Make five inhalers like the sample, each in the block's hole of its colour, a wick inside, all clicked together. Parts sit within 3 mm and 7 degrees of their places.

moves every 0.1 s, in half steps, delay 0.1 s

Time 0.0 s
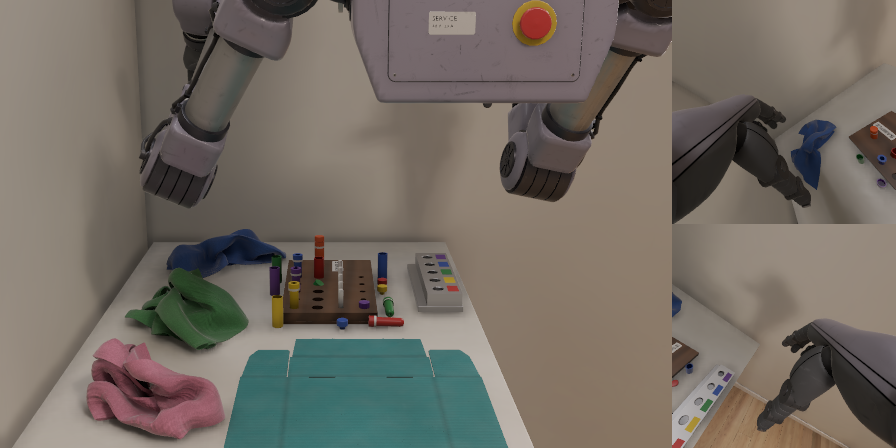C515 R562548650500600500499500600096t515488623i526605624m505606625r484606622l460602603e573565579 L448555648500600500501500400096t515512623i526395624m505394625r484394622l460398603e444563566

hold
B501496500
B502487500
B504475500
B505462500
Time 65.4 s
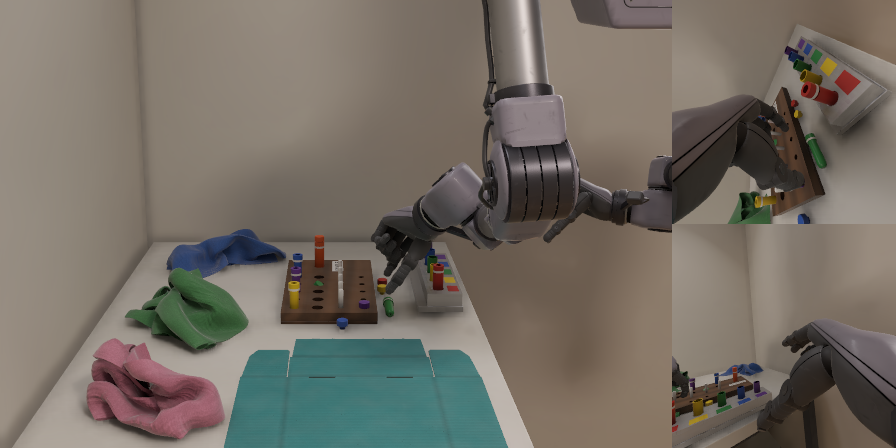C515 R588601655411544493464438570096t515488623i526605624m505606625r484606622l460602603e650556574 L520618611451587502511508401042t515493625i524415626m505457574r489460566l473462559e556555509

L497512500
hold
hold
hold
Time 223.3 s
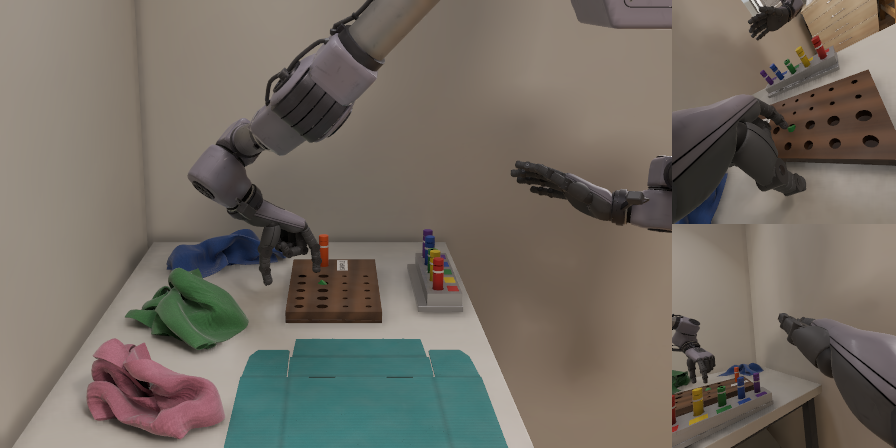C515 R589601655411544493464438570018t558598581i529636605m505627620r482629610l457616592e650556574 L479621629511599506415512449050t515498624i525409626m505457574r489460566l473462559e492538558

Rt481486508m500460443r504440440l512437457
Rt489492502i499491504m500492472r501483452l505474454
Rt495496501m500499492
Rt497498500m500500495r500501495
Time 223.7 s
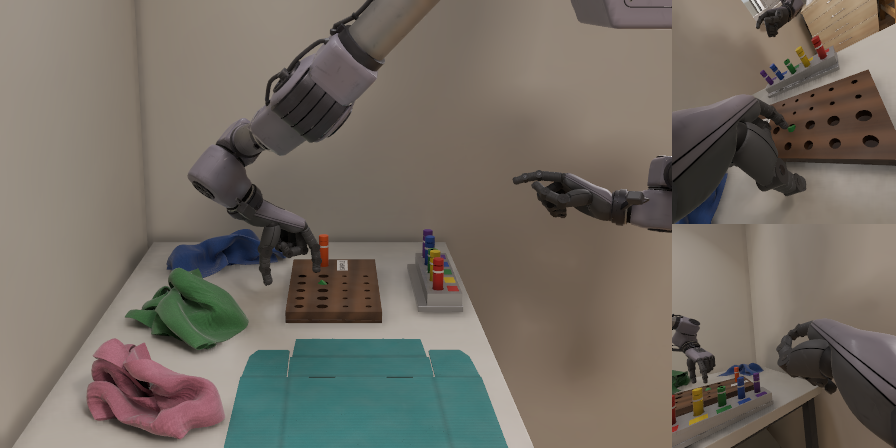C515 R589601655411544493464438570000t535580594i527612620m505540569r489537564l474535563e650556574 L479621629511599506415512449050t515498624i525409626m505457574r489460566l473462559e492538558

R504500501503498497500i500499501l500501497 L500496500
R517498503510494487500t499499500 L500488500
R533496504517490474500 L507476501
R545500505525486463500 L531464505503504500500
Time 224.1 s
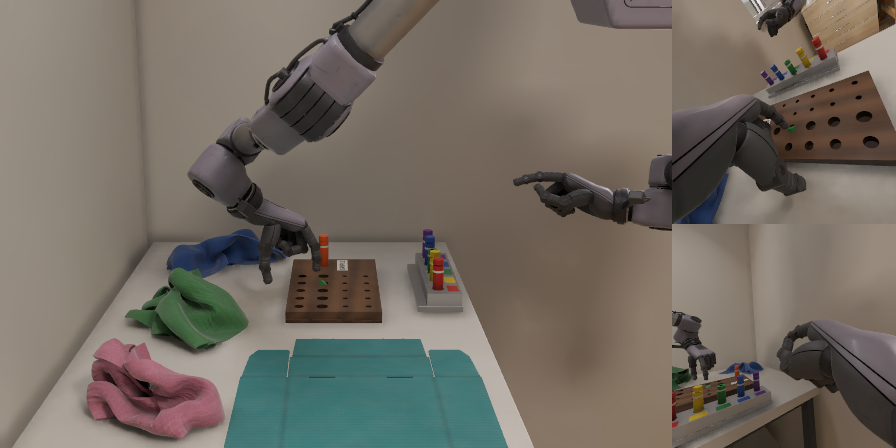C515 R589601655411546493462438568000t532578594i527611621m505540564r489538559l473536555e651556574 L479620629511599506415512449050t515498624i525409626m505457574r489460566l473462559e491538558

R555502506532482456500 L560456511504508499500
R558504506533480454500 L585458513507512496500
R558506506532480453500 L598464517507514496500
R557508505532480453500 L603472517508514497500
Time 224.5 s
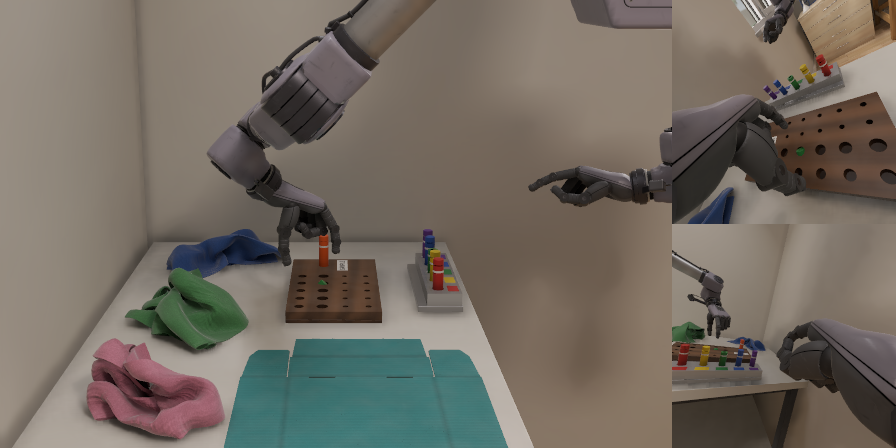C515 R601602656431572496435441548000t532578594i526610621m505540564r489538559l473536554e653557573 L490612631512599508412514454050t515498624i525409626m505457574r489460566l473462559e489538550

R555510506533480454500 L605476518510514496500
R554510505532480456500 L606478517510514496500
R548512502529482459500 L608480518508514494500
R540512502522486466500 L605482518508514494500
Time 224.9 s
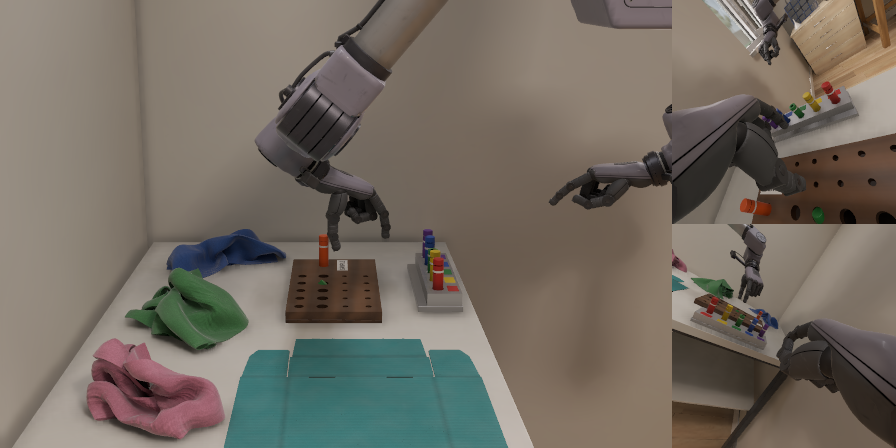C515 R614604658457590507413457525000t532578594i526610621m505540564r489538559l473536554e653557573 L512606635515598513409519464050t515498624i525409626m505457574r489460566l473462559e495543546

R530512501517490474500 L606482520510514496500
L606486520510514496500
R503502500 L608488518508514497500
L608490518508514497500
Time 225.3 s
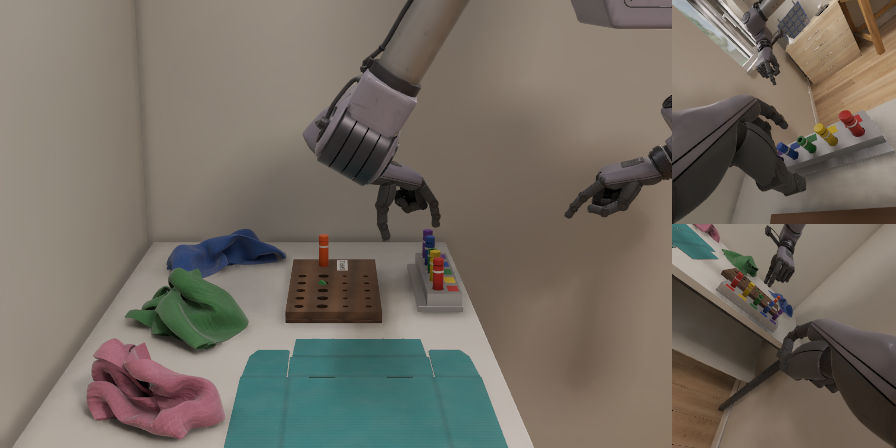C515 R621607658473595516405471514000t532578594i526610621m505540564r489538559l473536554e652557571 L534603639519596518406523475050t515498624i525409626m505457574r489460566l473462559e509552548

L606490520510514496500
L606494520508514494500
L608496518507516496500
L611500518508516497500
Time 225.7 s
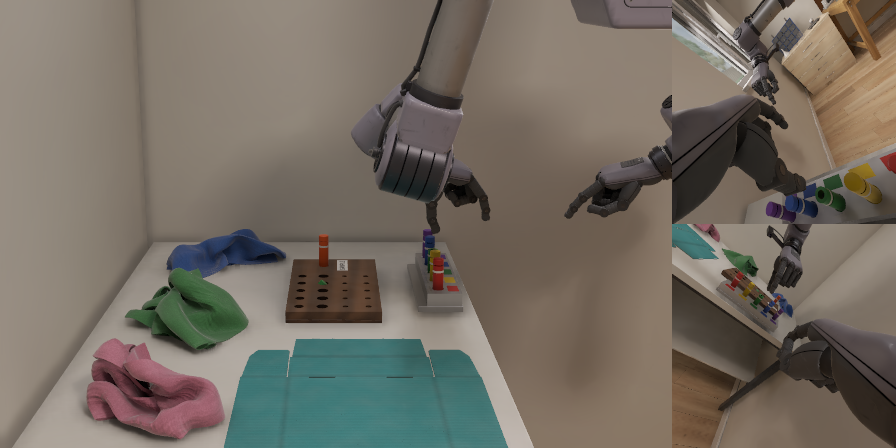C515 R621607658473595516405471514000t532578594i526610621m505540564r489538559l473536554e652557571 L556601643524595522405527486050t515498624i525409626m505457574r489460566l473462559e528559552

L608504518508514497500
L601512517508512497500
L589518517507512496500
L567528512506510497500
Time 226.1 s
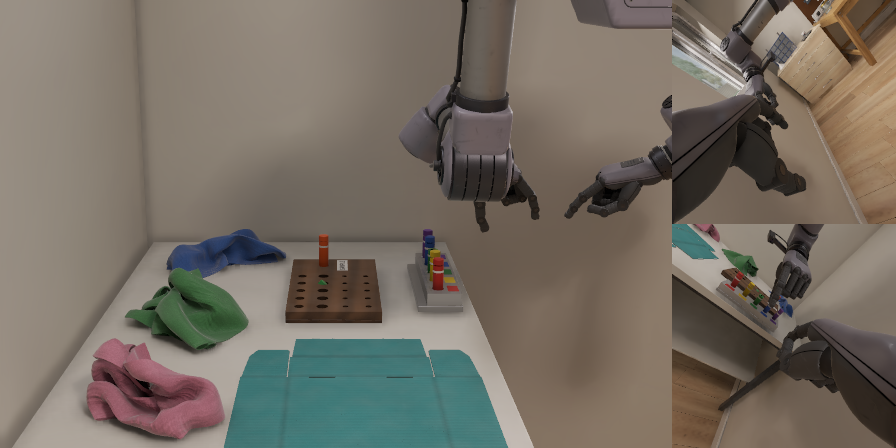C515 R621607658473595516405471514000t532578594i526610621m505540564r489538559l473536554e652557571 L578602647528593525405530497050t515498624i525409626m505457574r489460566l473462559e549561558

L540530508504506499500
L518520501
hold
hold
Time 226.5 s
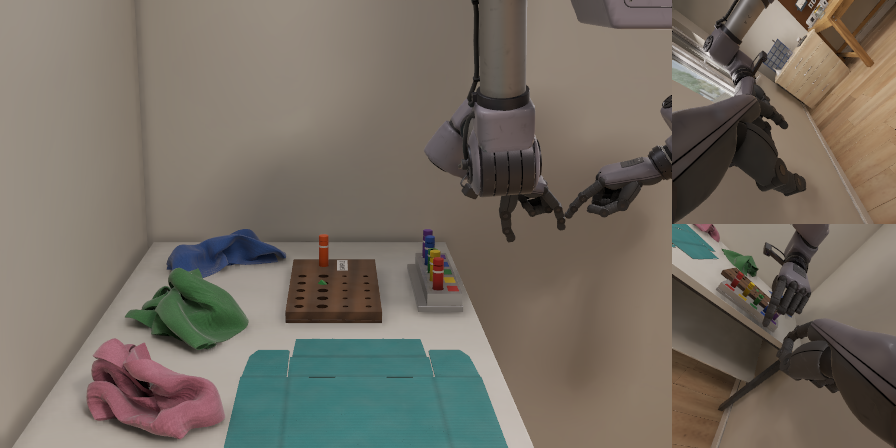C515 R621607658473595516405471514000t532578594i526610621m505540564r489538559l473536554e652557571 L588607649531591526405531503050t515498624i525409626m505457574r489460566l473462559e557560562

R500500500501500499500
hold
hold
Lt501499500i500499499
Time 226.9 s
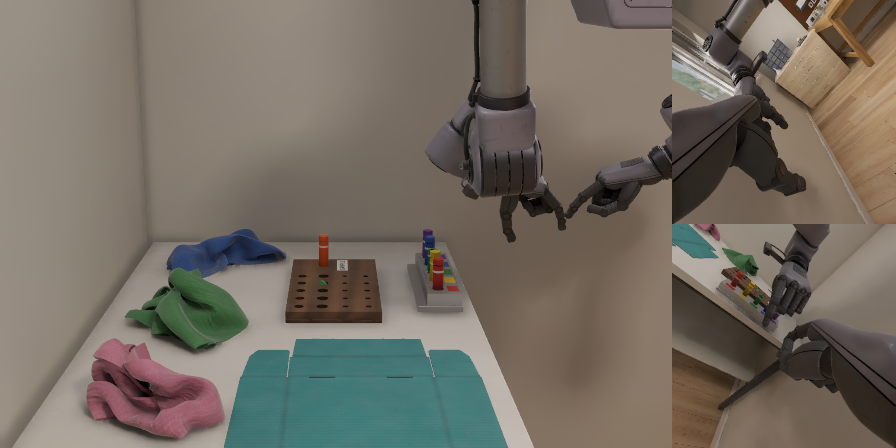C515 R621607658474595516405472514000t532578594i526610621m505540564r489538559l473536554e652557571 L588607649531591526405531503050t515498624i525409626m505457574r489460566l473462559e557560561

Lt522487501i501488497m500500510r500501503
Lt548462492i503471490m500483538r500498523l500500510
Lt553437474i504459480m500436549r498466551l498486535
Lt528425457i504468480m500402522r493413539l489445541
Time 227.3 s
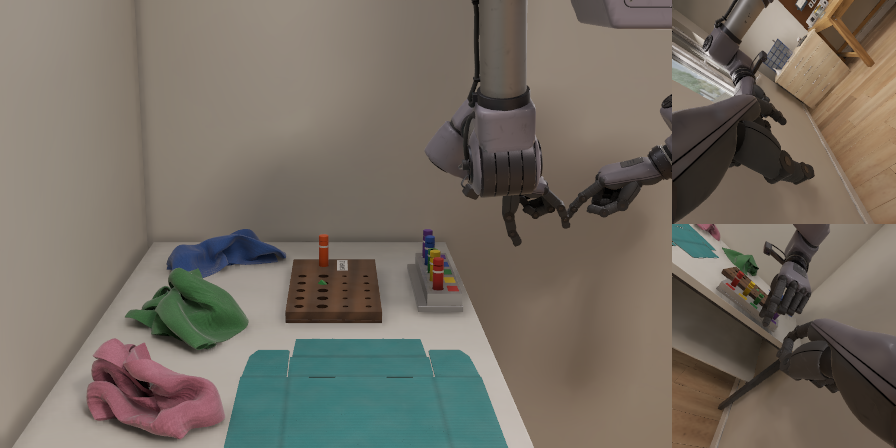C515 R621607658474595516405472514000t532578594i526610621m505540564r489538559l473536554e652557571 L588607649531591526405531503044t541484625i526395622m505456591r489462574l473463562e557560561

Lt493435459i502482486m500412487r492405507l483419514
Lt482462476i501491492m500453476r494437482l487438493
Lt488487492i501494494m500490492
Ri500503499 Lt493499502i500502502m500516511r499493495l498492493
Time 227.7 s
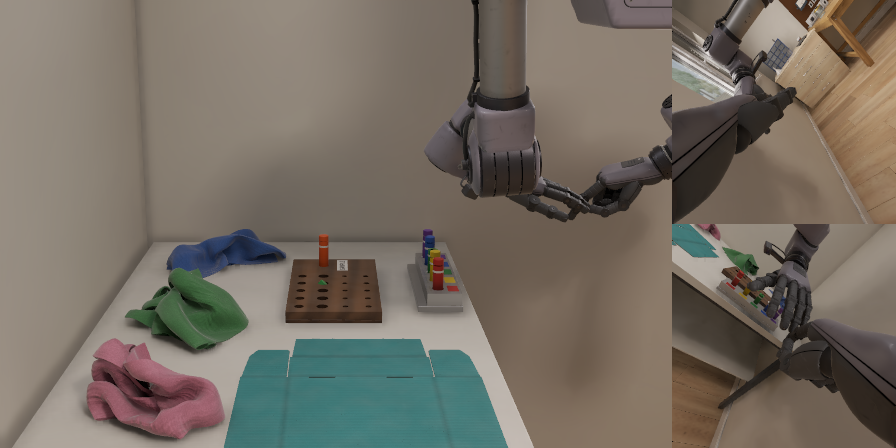C515 R621607658474595516405472514000t532578594i526606623m505540564r489538559l473536554e652557571 L588607649531591526405531503031t564402577i530361601m505351607r481369610l458388595e557560561

Ri500503499 Lt492507510i498513511m500568520r503529514l502509506
Lt486514515i497525519m500601486r507581503l511551513
Ri500503498 Lt479519514i498521515m500584450r508595463l516579486
Ri500502499 Lt481515508m500538443r504560439l512563457
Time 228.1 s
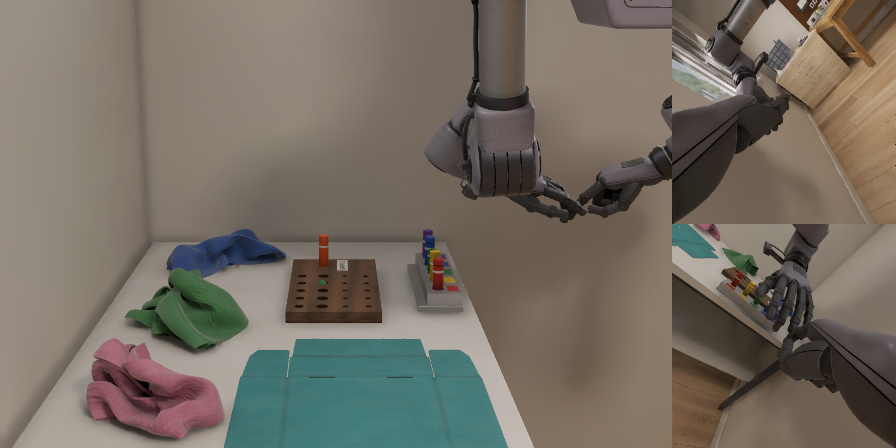C515 R621607658474595516405471514000t532578594i526609622m505540564r489538559l473536554e652557571 L588607649532591526405532503000t552406586i528373611m505423623r485403621l461402601e557560561

Lt489509504i499509504m500506468l505526456
Lt496505502l500503477
Lt498502502m500499496r500499495
Ll500500497 B500501500
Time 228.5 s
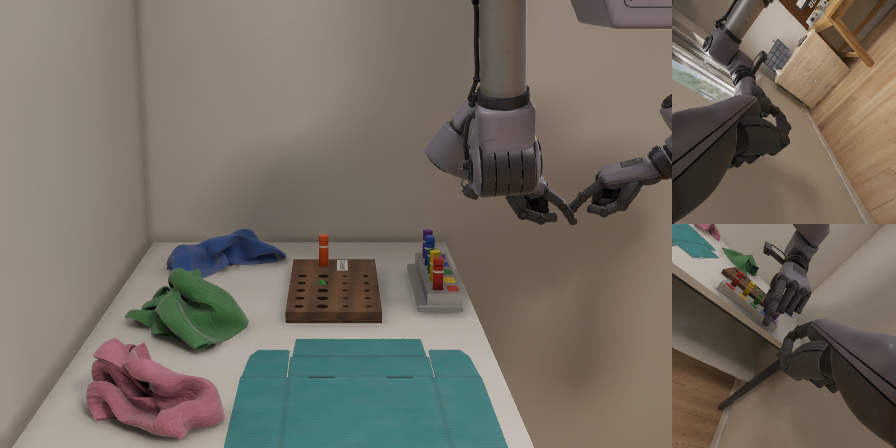C515 R621607658474595516405472514000t532578594i526611621m505540564r489538559l473536554e652557571 L588607649531591526405531503000t535421594i527388620m505460566r489463561l473464559e557560561

Lt499500499 B500507502
B499516504
B498528507
B496539510
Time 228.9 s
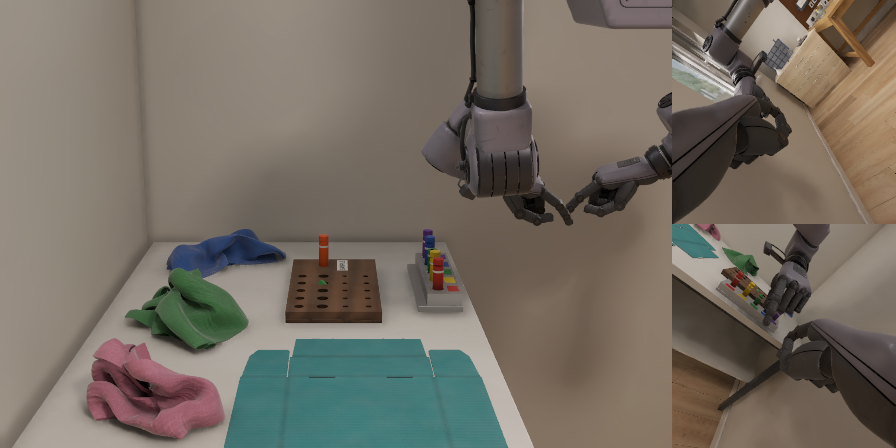C515 R618607658474595516405472513000t532578594i527611621m505540564r489538559l473536554e649557571 L585607649531591526405531502000t533422595i526390621m505459564r489462558l473464555e554560561

B496547512
B495555514
B495561516
B494567518
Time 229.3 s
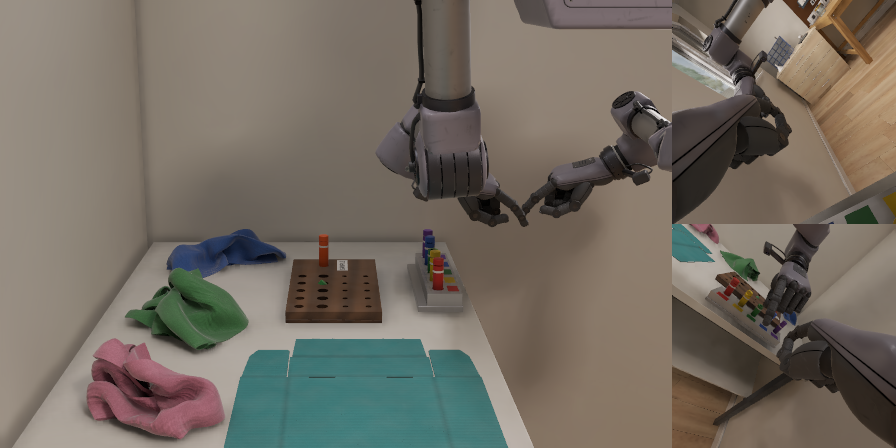C515 R595607657473595515405472510000t532578594i527611621m505540564r489538559l473536554e629557571 L563607646530591527405531499000t533422594i526390621m505460564r489462558l473464555e535560557

B494570518
B494572518
B494571518
B494569518
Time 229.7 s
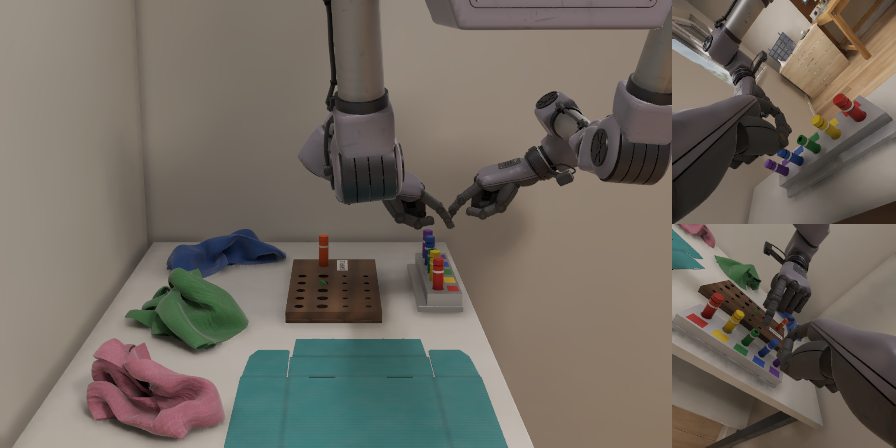C515 R560607653473595514404472505000t532578594i527611621m505540564r489538559l473536554e599557569 L529607640529591529405531494000t533422594i526390621m505460564r489462558l473464555e505560551

B494565517
B494559516
B495553514
B496544511
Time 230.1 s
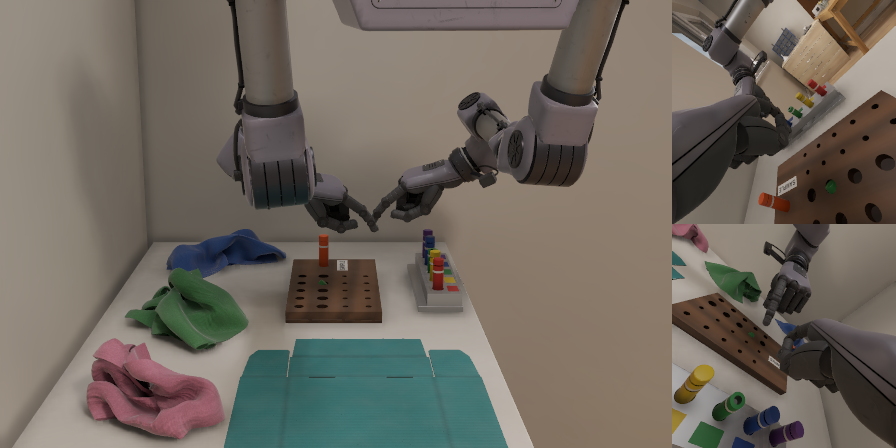C515 R527607648472595513404472500000t532578594i527611621m505540564r489538559l473536554e570557566 L496607634527591530406531490000t533422594i526390621m505460564r489462558l473464555e477560543

B498536509
B498525507
B499514504
hold
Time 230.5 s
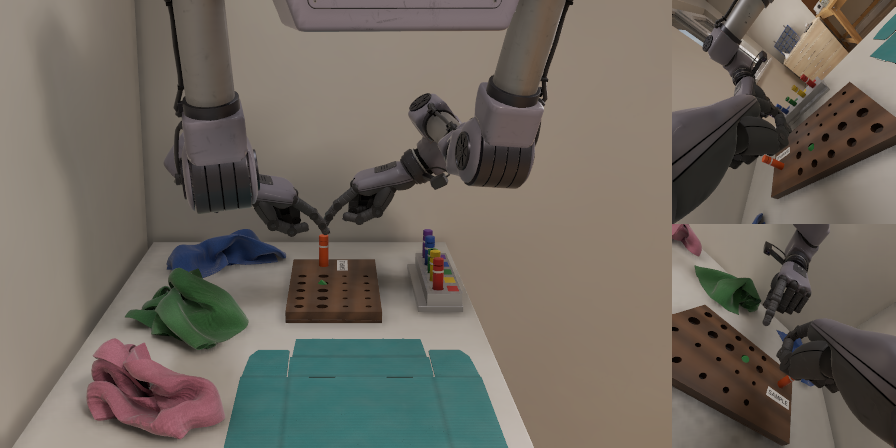C515 R508607644472595512404472498000t532578594i527611621m505540564r489538559l473536554e554557563 L478607629526591531406531487000t533422594i526390621m505460564r489462558l473464555e462560538

hold
hold
hold
hold
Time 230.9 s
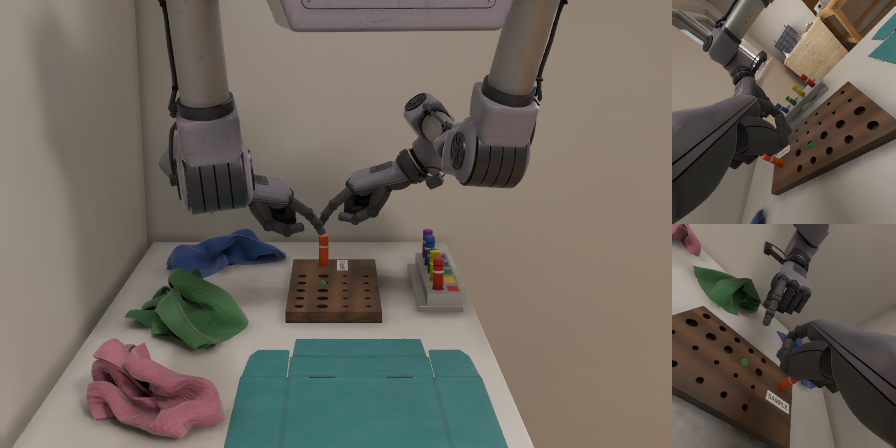C515 R507607644472595512404472498000t532578594i527611621m505540564r489538559l473536554e552557563 L477607629526591531406531487000t533422594i526390621m505460564r489462558l473464555e461560537

hold
R502530496 L501528502
R502558493 L504558502
R503578490 L502578503
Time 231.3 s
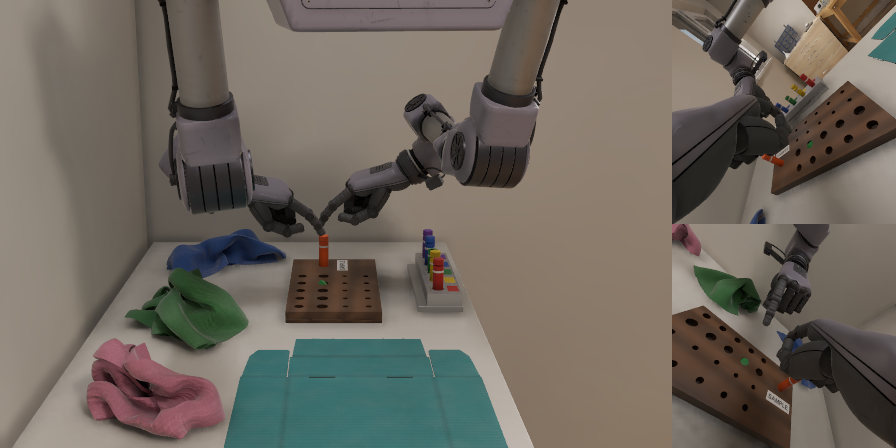C515 R507608644472595512404472498000t532578594i527611621m505540564r489538559l473536554e553557563 L477609629526591531406531487000t533422594i526390621m505460564r489462558l473464555e461559538

R501576494 L502576506
R501572494 L498570507
R502558496 L499558506
R500538497 L500540503
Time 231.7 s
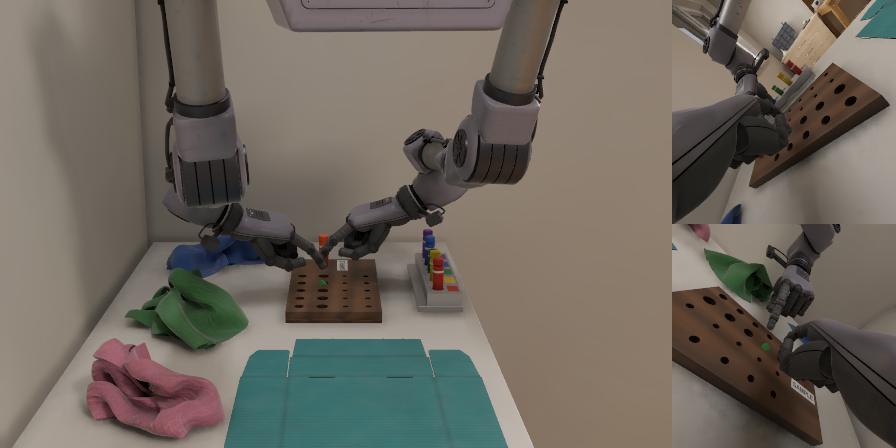C515 R507622642471595511404471498000t532578594i527611621m505540564r489538559l473536554e554556566 L477623630526591531406532487000t533422594i526390621m505460564r489462558l473464555e458558543

R499522498 L500520503
L499510498
R500502500500498500500
L500500500
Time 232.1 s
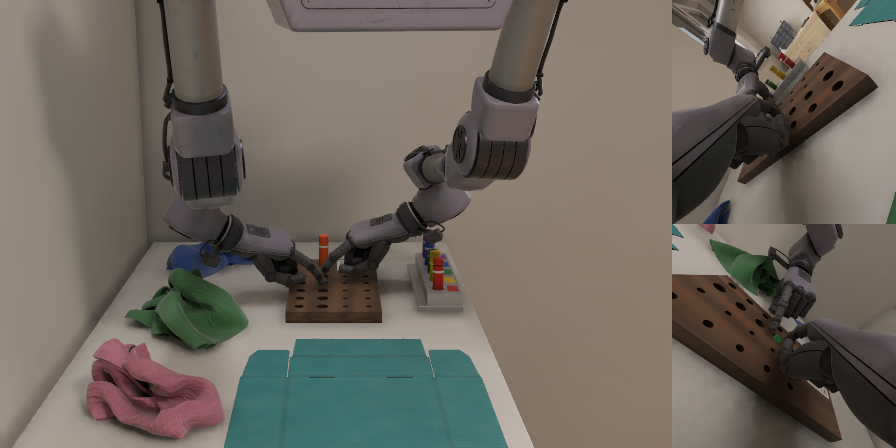C515 R507630641471595512404472498000t532578594i527611621m505540564r489538559l473536554e554555568 L477630630526591531406531487000t533422594i526390621m505460564r489462558l473464555e457557546

hold
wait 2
R500502497 L501500502
R502504496 L502502503500498500500
R502506496
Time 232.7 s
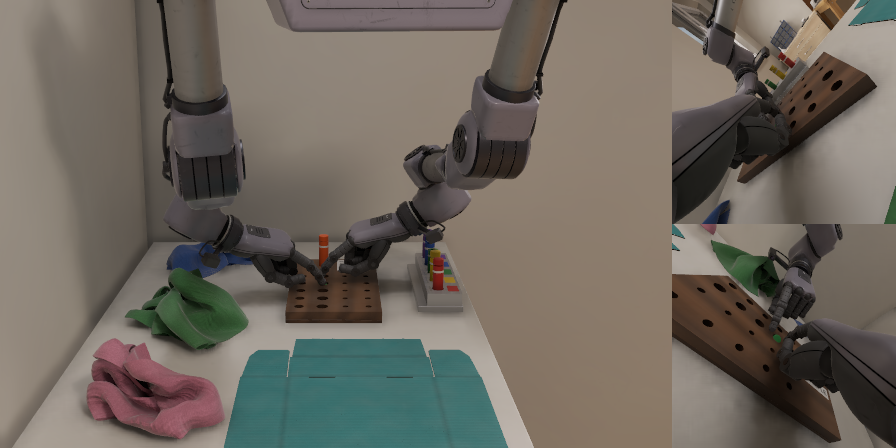C515 R508630642471595511404471497000t532578594i527611621m505540564r489538559l473536554e554555569 L477630630526591531406531487000t533422594i526390621m505460564r489462558l473464555e457557546

L501502502
R500502500
Ri500499500
hold
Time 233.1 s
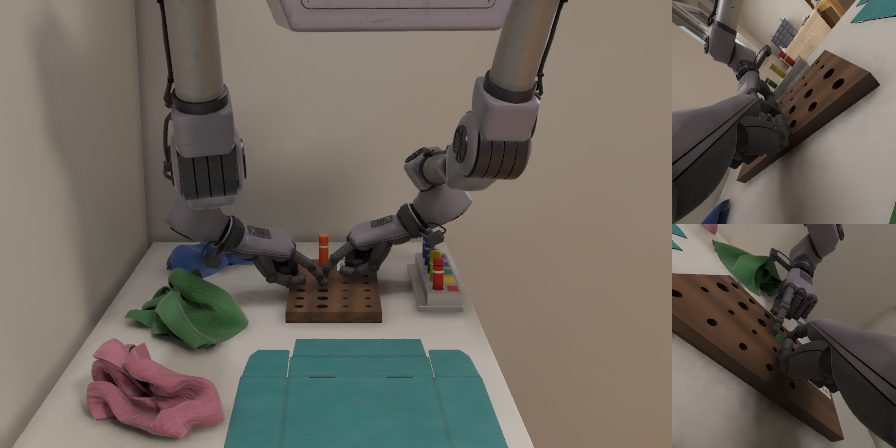C515 R508631641471595511404471497000t532578594i527611621m505540564r489538559l473536554e554555569 L477630631526591531406531486000t533422594i526390621m505460564r489462558l473464555e457557546

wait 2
L500502500
Ri500498501 L498502501
R500500497
L498502501
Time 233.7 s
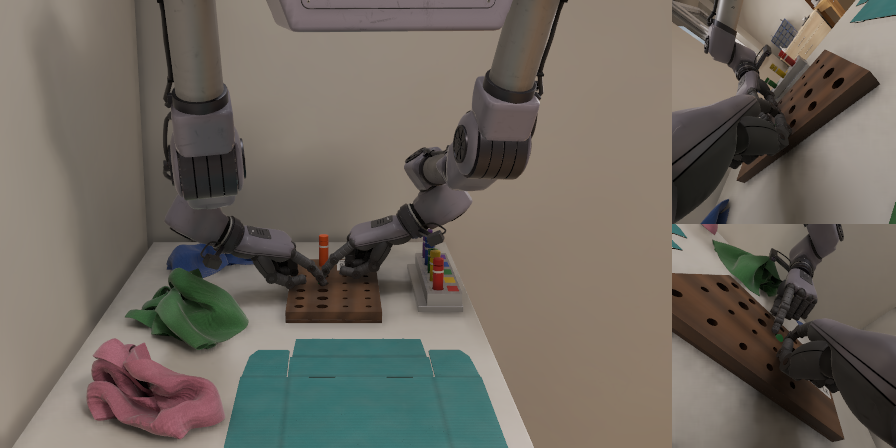C515 R508631641471595511404471497000t532578594i527611621m505540564r489538559l473536554e554555569 L477631631526591531406531486000t533422594i526390621m505460564r489462558l473464555e457557546

R499502496 L500502503
L500500503
R500500497 Li500501501
hold
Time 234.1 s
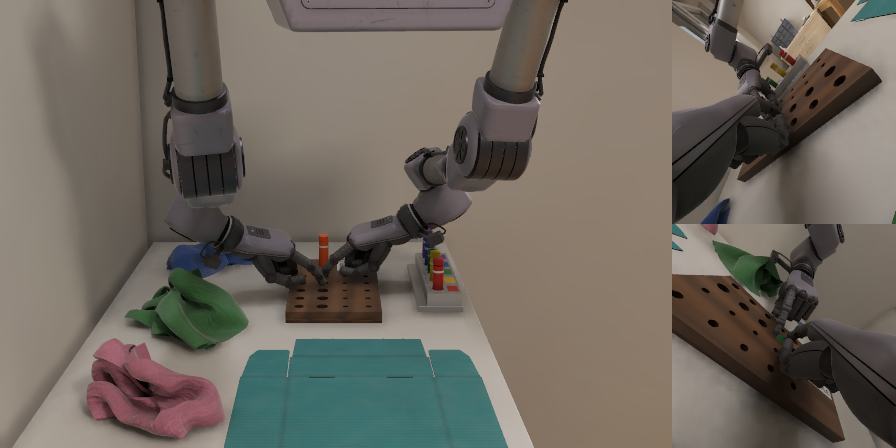C515 R508631641471595511404471497000t532578594i526610621m505540564r489538559l473536554e554555568 L477631631526591531406531486000t533422594i527389621m505460564r489462558l473464555e457557547

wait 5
L502502499
hold
hold
hold
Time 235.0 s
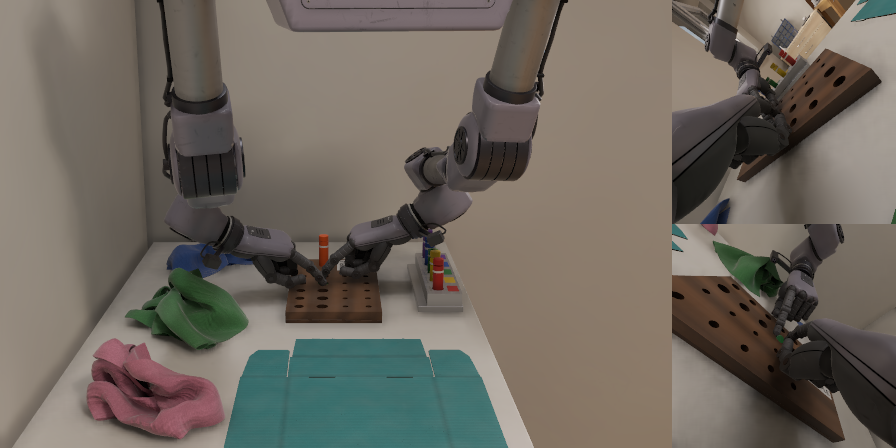C515 R508630640471595511404471497000t532578594i526610621m505540564r489538559l473536554e554556568 L477631631526591531406532486000t533422594i526389621m505460564r489462558l473464555e457557547

L500502500i500501500
R500502497 L501502502
hold
L501500502i500502500
hold
Ri500499500
L498502501500500500500i500501501
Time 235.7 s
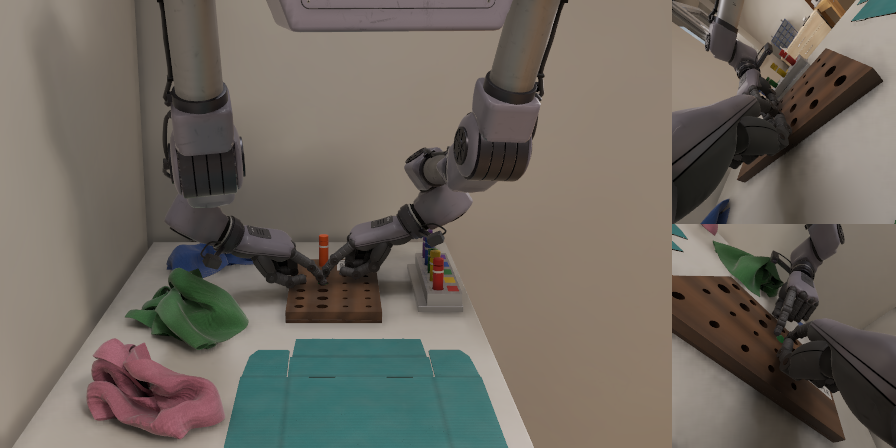C515 R508631640471595511404471497000t532578594i526610621m505540564r489538559l473536554e554556568 L477631632526591531406532486000t533422594i526390621m505460564r489462558l473464555e457557547

hold
L500500500i500503501
Li500503501
hold
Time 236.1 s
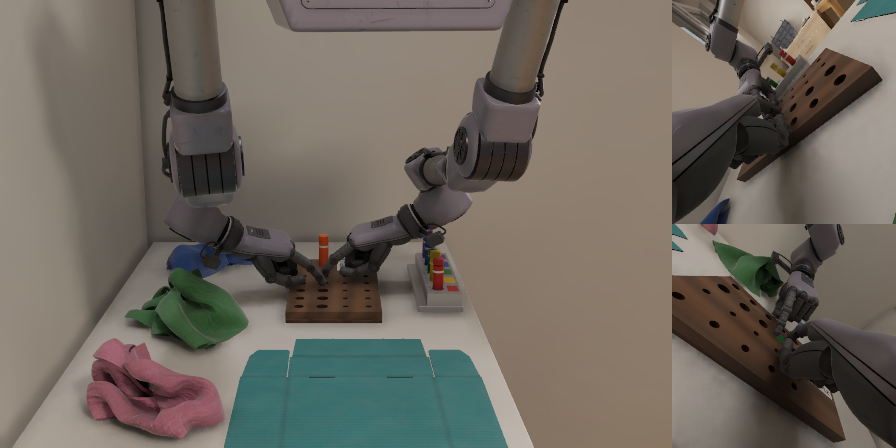C515 R508631640471595511404471497000t532578594i526610621m505540564r489538559l473536554e554556568 L477631632526591531406532487000t533422594i526390621m505460564r489462558l473464555e457557548

Ri500499501 Li500502501
R500500497
L498502501
L500502503i500501501
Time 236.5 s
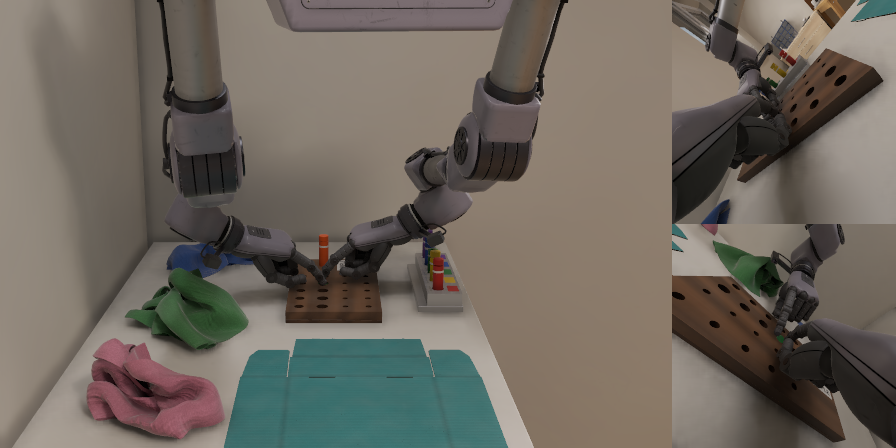C515 R508631640471595511404471497000t532578594i526610621m505540564r489538559l473536554e554556567 L477631632527591531406532487000t533422594i526390621m505460564r489462558l473464555e457557547

R500502497
R499502496500500500500
hold
Li500501500
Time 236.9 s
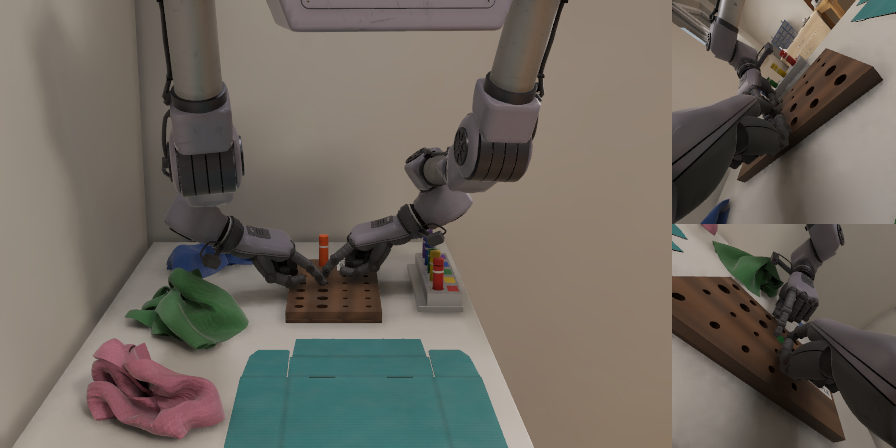C515 R508630640471595512404471498000t532578594i526610622m505540564r489538559l473536554e554556567 L477631632527591531406532487000t533422594i526390622m505460564r489462558l473464555e457556548

hold
hold
L500500503i500502501
hold
hold
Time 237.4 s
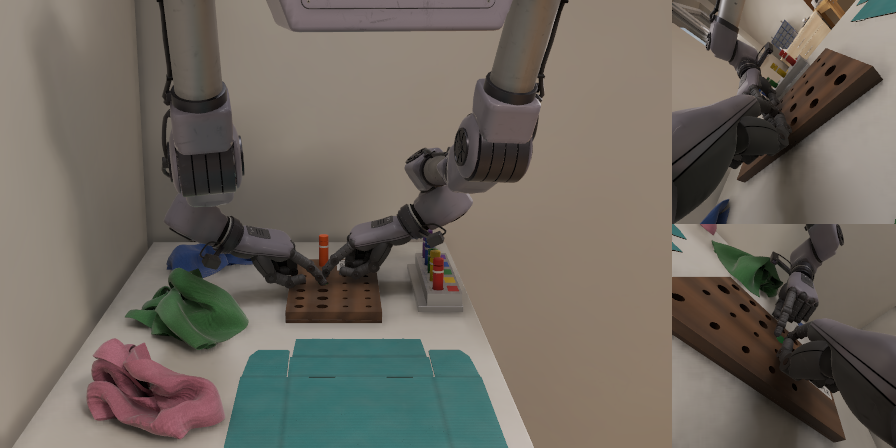C515 R508630640471595512404471498000t532578594i526610622m505540564r489538559l473536554e554556567 L477631632527591531406532487000t533422594i527389621m505460564r489462558l473464555e457556548

R500500497i500500499 L502500503
L502498503
R500498497 L501496504
R500494497i500499500 L501494504i500502500
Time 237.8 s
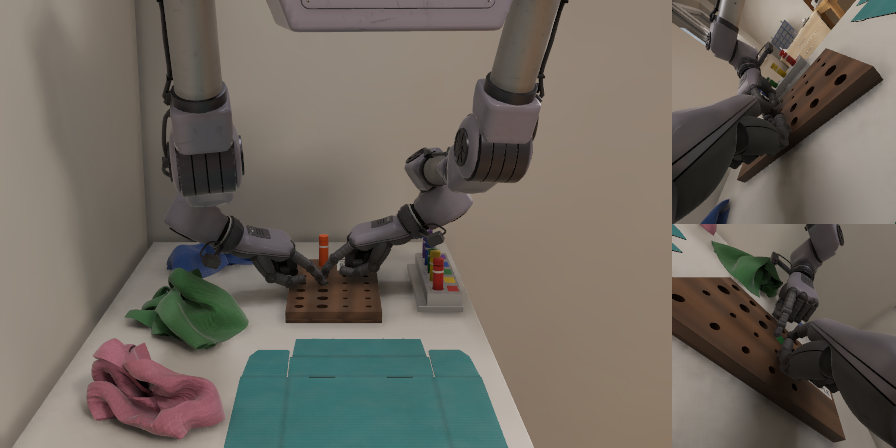C515 R508630640471595512404471498000t532578594i526610621m505540564r489538559l473536554e554556567 L477631632527591531406532487000t533422594i526390622m505460564r489462558l473464555e457556548

R500490497i500499500 L500490503
R500488500 L501488502
R501486502i500501501 L500488500i500499500
R501486502 L502488499i500498500
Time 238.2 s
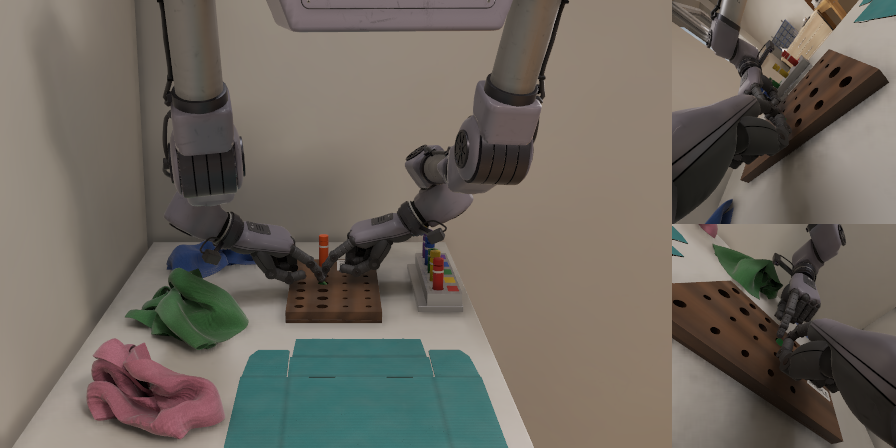C515 R508629639471595511404471497000t532578594i526609621m505540564r489538559l473536554e554557565 L477629632526591531406532486000t533422594i526392622m505460564r489462558l473464555e457557547

R500488500 L500486497
R502488496 L503488498
R510492493 L510492493
R516496488 L516496488
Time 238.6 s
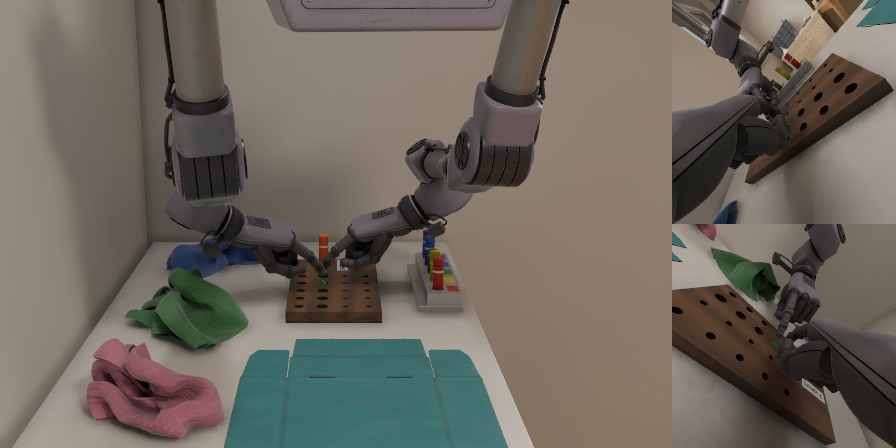C515 R508626639471595511404471497000t532578594i526610622m505540564r489538559l473536554e554557564 L477626632526591531406532486000t533422594i526390622m505460564r489462558l473464555e458557545

R521500485 L523500484
R521502482 L524502482
R523504484 L523502484
R518502487 L518504487
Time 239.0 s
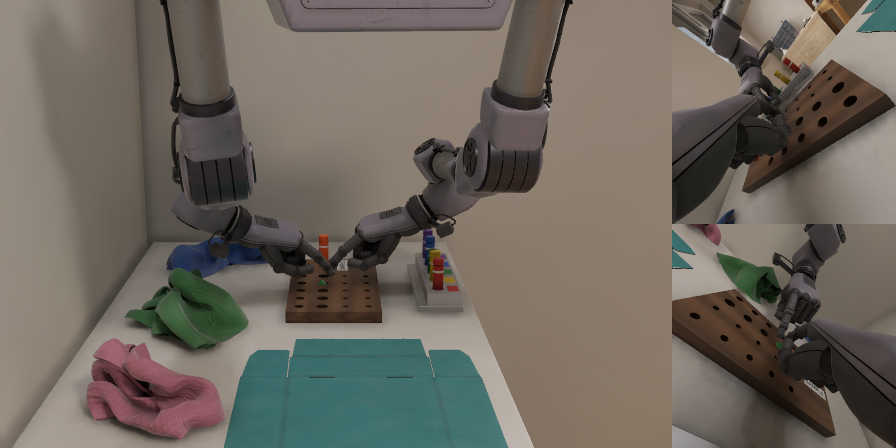C515 R512626636471595511404471497000t532578594i526610622m505540564r489538559l473536554e557559560 L482626629526591531406532486000t533422594i526390622m505460564r489462558l473464555e461558542

R510502493
L503502498
hold
R500500500
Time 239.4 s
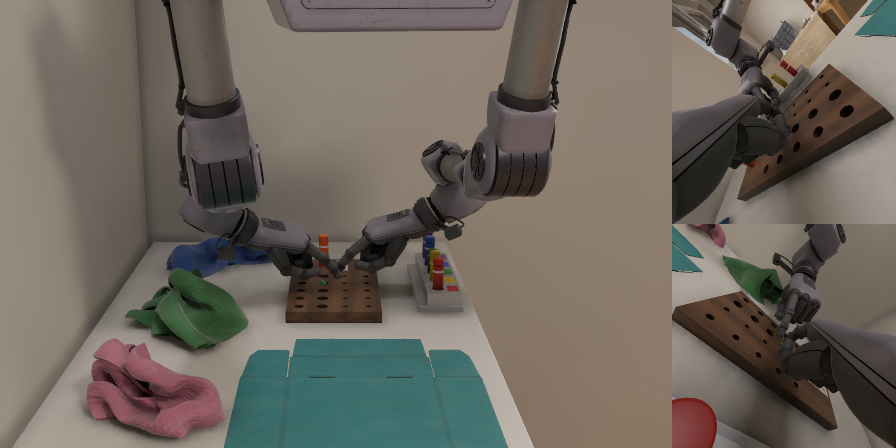C515 R514626635471595511404471497000t532578594i526610622m505540564r489538559l473536554e559559558 L484626628526591531406532486000t533422594i526390622m505460564r489462558l473464555e463559540

hold
hold
R488502511 L491500504
R478504524 L480502507
R468506531 L472506513
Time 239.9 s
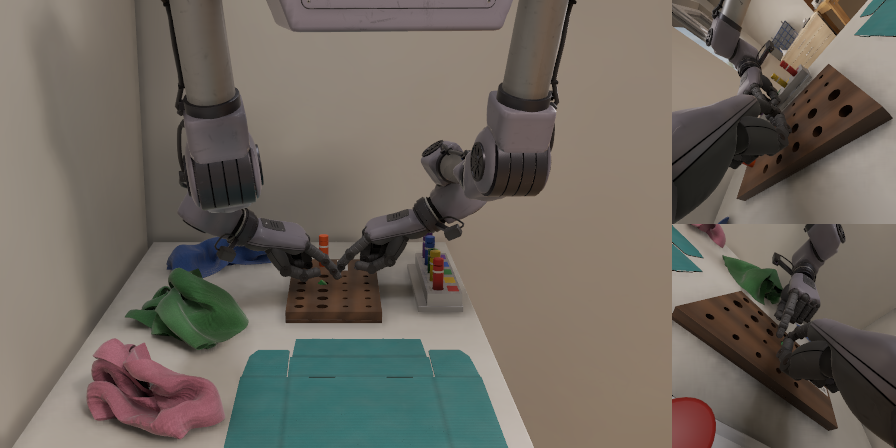C515 R514626635471595511404471497000t532578594i526610622m505540564r489538559l473536554e558559559 L483626627526591531406532486000t533422594i526390622m505460564r489462558l473464555e463559540

R473510527 L473510514
R481514519 L481514511
R488516511 L488516507
R494512505
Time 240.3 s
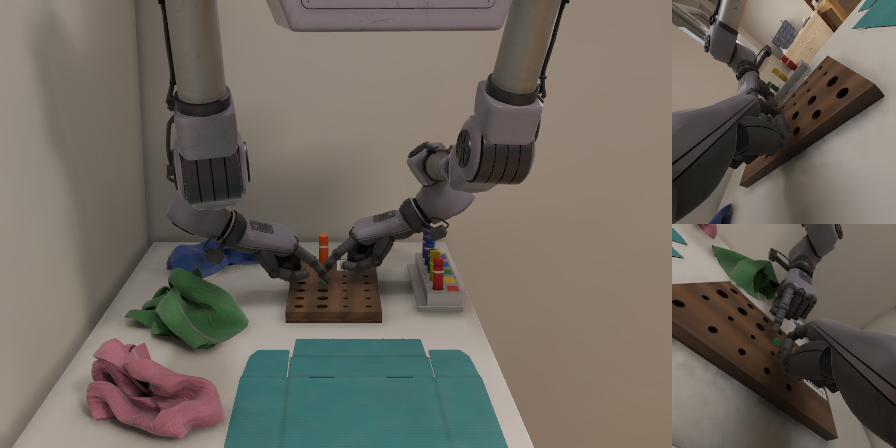C515 R508628640471595511404471497000t532578594i526610622m505540564r489538559l473536554e555556566 L478628630526591531406532486000t533422594i526390622m505460564r489462558l473464555e458558544

L497504500
hold
L500502500
hold
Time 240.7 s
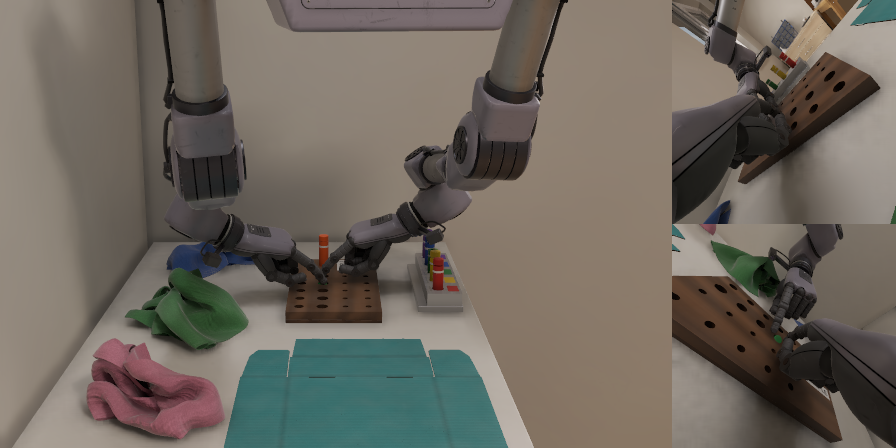C515 R508630641471595511404471497000t532578594i526610622m505540564r489538559l473536554e554555568 L478630630526591531406532486000t533422594i526390622m505460564r489462558l473464555e457557545

hold
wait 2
R500502497 L500502503
R499506496 L501506504
L502506506
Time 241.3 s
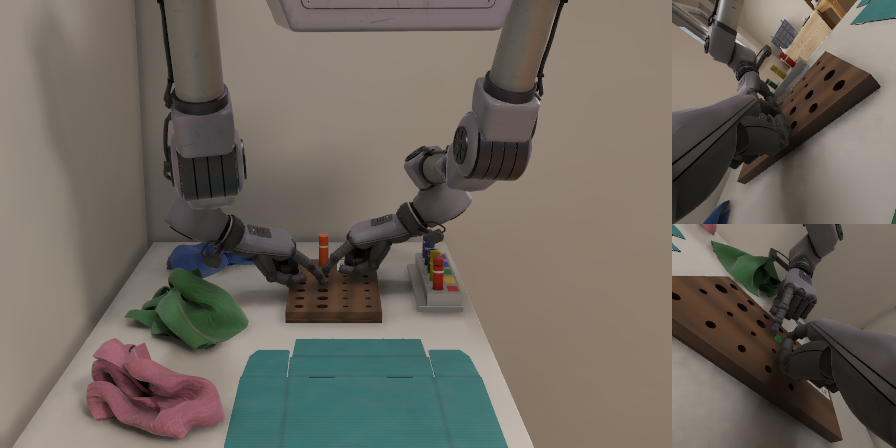C515 R508630641471595511404471497000t532578594i526610622m505540564r489538559l473536554e554556568 L478630631526591531406532486000t533422594i526390622m505460564r489462558l473464555e457557546

R499504498 L501504504
R500504497i500500499 L500504503
L498504501
hold
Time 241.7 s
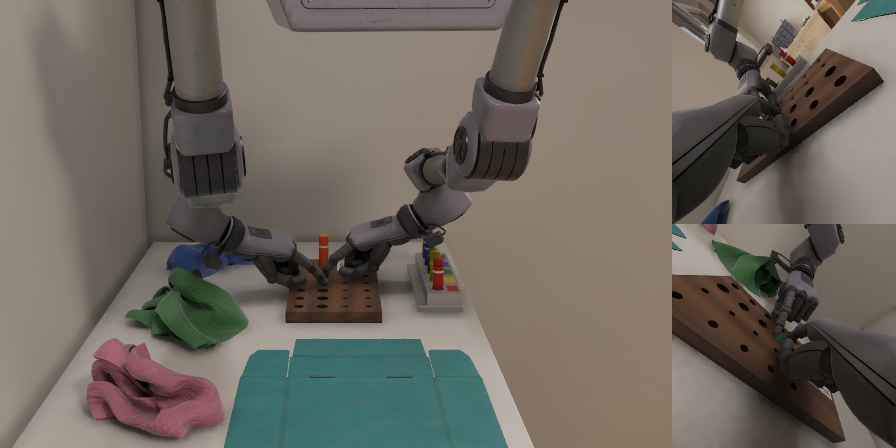C515 R508631640471595511404471497000t532578594i527611621m505540564r489538559l473536554e554556568 L478631632526591531406532486000t533422594i527389621m505460564r489462558l473464555e457557547

R502502496 L500502503i500501500
R501502494i500499501 L501502504
R501502494i500498501 L499502506i500502500
Li500503501
